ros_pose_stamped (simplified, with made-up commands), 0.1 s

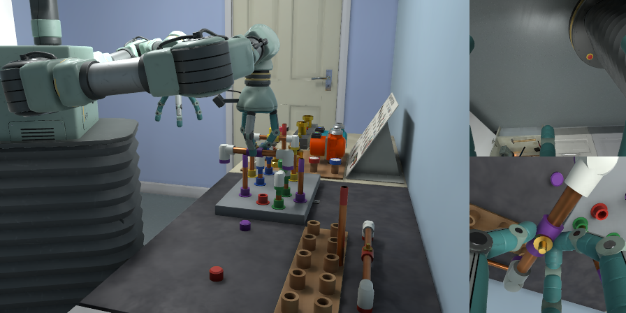R 508 -148 212, -2 -2 -100, 51 86 -2, 15, tips 0 -21 146, 6 11 141, -6 11 142. L 334 302 216, 0 0 -100, 0 -100 0, 142, tips 0 82 147, 71 -41 147, -71 -41 147. Base. Camera 317 -1084 441, 14 96 -25, 99 -15 0
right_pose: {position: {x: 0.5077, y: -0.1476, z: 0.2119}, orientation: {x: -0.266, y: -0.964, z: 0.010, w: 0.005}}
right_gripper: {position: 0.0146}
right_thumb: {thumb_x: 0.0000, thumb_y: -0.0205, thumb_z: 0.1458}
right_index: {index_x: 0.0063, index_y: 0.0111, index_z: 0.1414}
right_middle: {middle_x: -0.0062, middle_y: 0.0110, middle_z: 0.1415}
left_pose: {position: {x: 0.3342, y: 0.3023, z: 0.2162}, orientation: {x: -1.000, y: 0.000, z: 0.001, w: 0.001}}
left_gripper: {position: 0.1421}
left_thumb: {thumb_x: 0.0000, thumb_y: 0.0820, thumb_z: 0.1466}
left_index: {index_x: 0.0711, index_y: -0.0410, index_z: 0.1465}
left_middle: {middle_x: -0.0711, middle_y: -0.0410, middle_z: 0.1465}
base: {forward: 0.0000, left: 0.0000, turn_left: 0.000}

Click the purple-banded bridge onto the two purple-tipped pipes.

right_pose: {position: {x: 0.5415, y: -0.0802, z: 0.2155}, orientation: {x: -0.250, y: -0.968, z: 0.011, w: 0.003}}
right_gripper: {position: 0.0000}
right_thumb: {thumb_x: 0.0000, thumb_y: 0.0050, thumb_z: 0.1320}
right_index: {index_x: -0.0088, index_y: -0.0055, index_z: 0.1275}
right_middle: {middle_x: 0.0099, middle_y: -0.0054, middle_z: 0.1268}
left_pose: {position: {x: 0.3341, y: 0.3025, z: 0.2161}, orientation: {x: -1.000, y: 0.000, z: 0.001, w: 0.000}}
base: {forward: -0.0001, left: -0.0001, turn_left: 0.000}
